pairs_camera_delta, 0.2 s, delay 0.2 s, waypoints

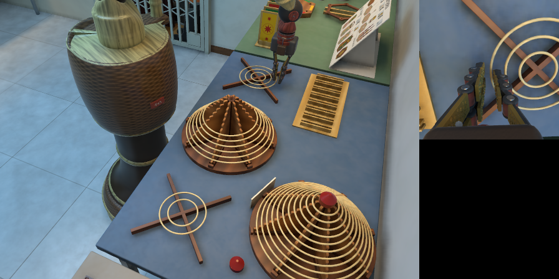R 281 -259 1309, 0 68 73, -92 -29 28, 13. Base. Camera 825, 0 -68 -73

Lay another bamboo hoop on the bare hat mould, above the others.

position x=-1 y=+7 z=+8 rotation rx=+0.0 ry=-0.5 rz=-0.2
